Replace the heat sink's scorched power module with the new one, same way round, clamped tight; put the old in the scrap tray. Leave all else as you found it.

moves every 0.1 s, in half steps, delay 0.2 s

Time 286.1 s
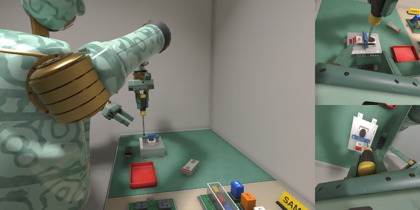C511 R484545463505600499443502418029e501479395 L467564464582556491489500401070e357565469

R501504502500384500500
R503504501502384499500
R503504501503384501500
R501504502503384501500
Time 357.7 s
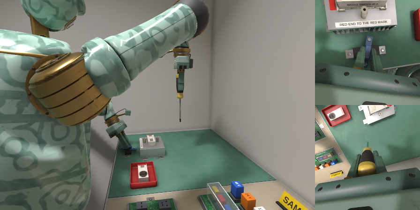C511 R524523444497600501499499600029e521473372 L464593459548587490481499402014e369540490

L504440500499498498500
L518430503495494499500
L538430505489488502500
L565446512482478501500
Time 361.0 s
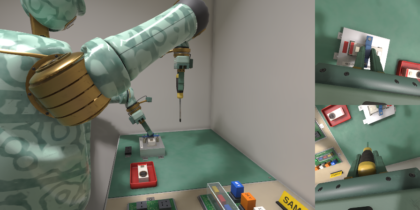C511 R524523444497600501499499600029e521473372 L491580463550587501513494401014e397539491

hold
hold
hold
L499500498
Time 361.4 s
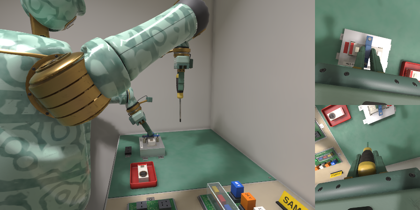C511 R524523444497600501499499600029e521473372 L491579463549587506513500401014e399539491

L499502498
L500506500
L498506501
L497504499
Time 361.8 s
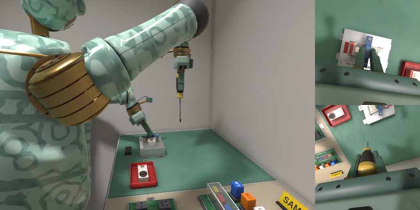C511 R524523444497600501499499600029e521473372 L491580463549587506513500401014e399539491

L499504498500498500516
hold
L499500498500500500500
hold
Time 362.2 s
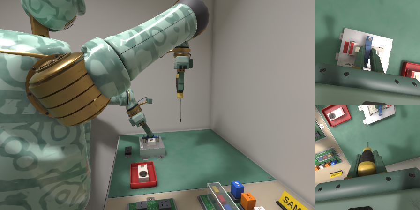C511 R524523444497600501499499600029e521473372 L491581463549587507514500401030e399540491

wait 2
L496488500
R498500501500498500500 L490472499
R486504508500490500500 L478456499500504493500
R471510522500478500500 L465446500501508486515
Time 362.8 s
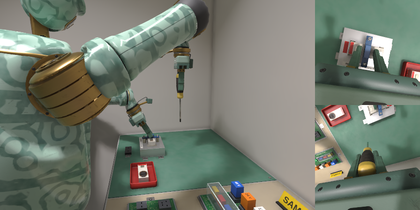C511 R524523444497600501499499600029e521473372 L490580463549587507513500401030e398538492

R444520543500460500500 L449452505501514474500
R424530559500444500500 L437462507499520463524
R415540569500436500500 L431474509499524456500
R419544567502436499500 L434482507501524458500
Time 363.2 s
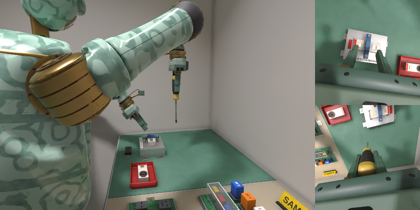C511 R514528453497600499470500595029e515476381 L480569464565576501504499400068e378535494

R438548548502450499500 L448486503501520467503
R460546531501468502500 L468490501501512478500
R483538515501484502500 L486496499500506488500
R496526505
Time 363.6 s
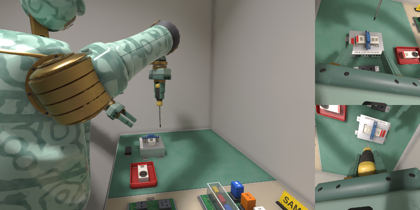C511 R500538464498600497437501578029e504484393 L469565466581558492490500401070e354529489

R500512500
hold
hold
R499514498500504500500
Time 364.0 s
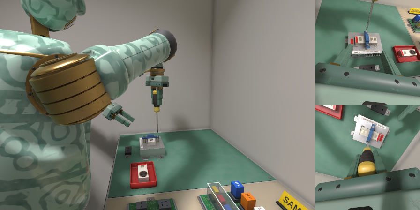C511 R500542465498600498435501576029e504486394 L468565466582556491489500401070e353528489

R499526498500514500500
R499520498500552500500
R500506500500592500500
R500508500498610501500
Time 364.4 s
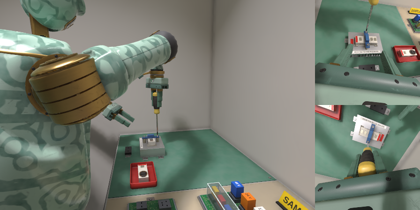C511 R500545465498600498443500582029e506487394 L468565466582556491489500401070e353528489

R500506500498614501500
R500506500500616500500
R500506500500616500500
R500506500500614500500
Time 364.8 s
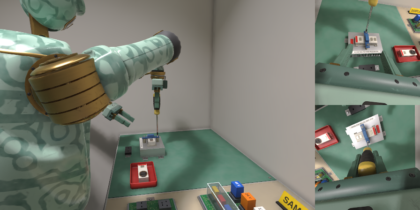C511 R500545465497600502531499595029e508487392 L468565466582556491489500401070e353528489

R500506500500614500500
R498506501500614500500
R498506501500616500500
R500506500500616500500
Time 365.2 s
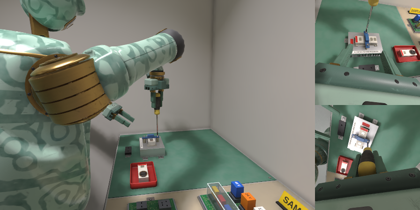C511 R500545465499600506592499539029e510486391 L468565466582556491489500401070e353528489

R500506500500614500500
R500506500500614500500
R500506500500614500500
R500506500500616500500
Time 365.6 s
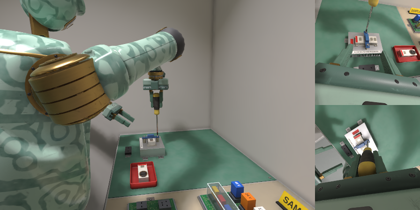C511 R500545465503600506594499466029e509486391 L468565466582556491489500401070e353528489

R500506500502616499500
R500506500501614497500
R501506502499614498500
R501506502500616500500
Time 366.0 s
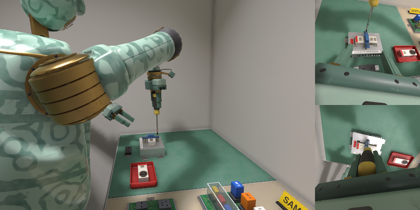C511 R499545465507600503525501403029e507485392 L468565466582556491489500401070e353528489

R500506500502616499500
R500508500501616497500
R500504500499614498500
R502504499499614498500
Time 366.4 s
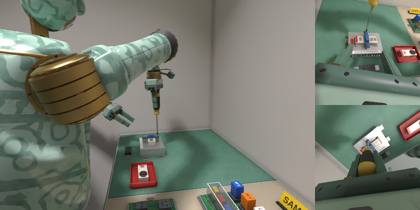C511 R499545465506600499452502412029e504487394 L468565466582556491489500401070e353528489

R502504499500606500500
R502496499500568500500
R499486498501516497500
R499486498501456497500
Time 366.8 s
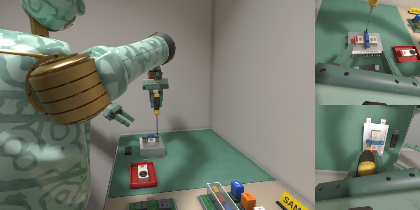C511 R500545465503600496404502472029e504488395 L468565466582556491489500401070e353528489

R499492498500410500500
R500498500498390501500
R503498501500386500500
R500498500501384502500
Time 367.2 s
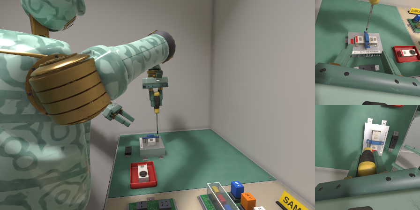C511 R500543465505600497423502436029e504486395 L468565466582556491489500401070e353528489

R499498498501384502500
R499498498500386500500
R500498500500386500500
R500498500501386502500
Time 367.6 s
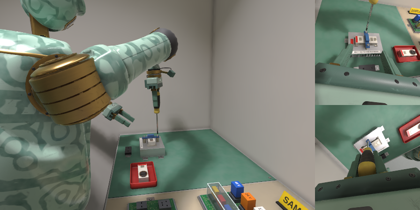C511 R500544465507600502510501401029e506485393 L468565466582556491489500401070e353528489

R499500498501384502500
R499500498500384500500
R500498500500384500500
R498498501501386502500
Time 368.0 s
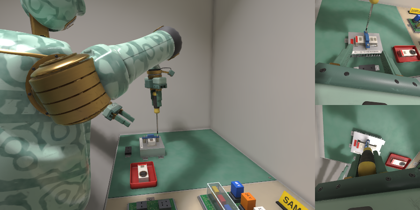C511 R500544465504600505582500443029e509485391 L468565466582556491489500401070e353528489

R499500498501384502500
R499500498500384500500
R499498498500386500500
R499498498500384500500
